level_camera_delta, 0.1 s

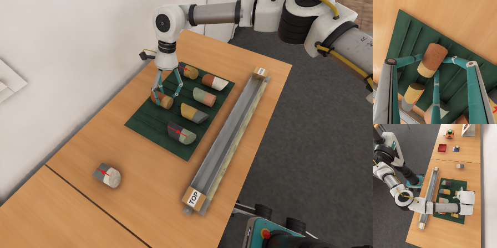R -99 561 459, -14 96 -24, 51 28 82, 49, tips 0 -41 200, 21 17 200, -19 17 199. Base. Camera 584, -1 86 51, 100 1 0

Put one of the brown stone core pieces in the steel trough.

R501495500528500483485t500526495i503489499m499485499 B500500500
